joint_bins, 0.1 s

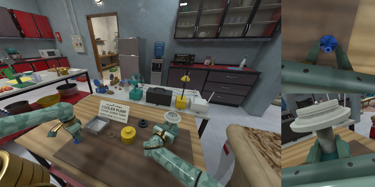R joints 69 -21 -98 49 6 -97 -45, 624 135 95, 99 -11 -6, -11 -99 0, 33. L joints 113 116 -116 111 107 -92 30, 260 574 33, 1 0 -100, -9 100 0, 38. Torso joints 266. Base. Head 35 28. Camera 170 52 529, 73 50 -47, 57 -82 0

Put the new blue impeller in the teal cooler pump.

128 128 128 128 128 128 128 54 129 128 127 128 127 128 128 88 128 128 128 128 128 128
